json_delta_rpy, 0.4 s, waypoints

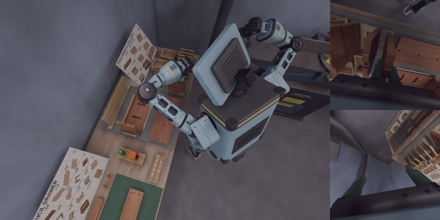R 427 -345 314, 42 1 -91, -1 100 1, 110. L 425 111 201, 15 14 -98, -67 75 0, 16. Base. Camera -71 498 1182, 34 -18 -92, -53 -85 -3

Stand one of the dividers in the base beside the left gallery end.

{"right": {"position": {"x": -0.2, "y": 0.1, "z": -0.1}}, "left": {"position": {"x": -2.9, "y": 70.0, "z": 29.2}, "rotation": {"roll": 0.0, "pitch": -0.1, "yaw": 0.0}, "grip": 0.00}, "base": {"forward": 0.1, "left": -0.2, "turn_left": 0.0}}
